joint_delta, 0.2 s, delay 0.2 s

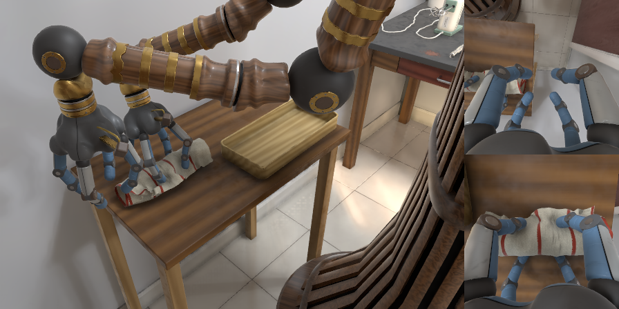R joints -39 40 41 35 -14 -85 -8, 606 88 33, -32 14 -94, 90 36 -25, 88, tips 0 -54 180, 54 -2 179, -1 54 179, -56 1 179. L joints -46 17 66 98 -16 -105 -89, 592 318 165, 0 0 -100, -42 91 0, 60, tips 0 40 179, 39 0 179, 0 -40 179, -40 0 179. Torso joints 627. Base. Camera 124 756 679, 31 -73 -61, -93 -37 -4

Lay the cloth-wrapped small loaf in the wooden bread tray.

R506504500482499508499481t500512497i485502496m501485497r516499497 L501501499499499500499501t500500500i500500500m500500500r500500500 B500500500
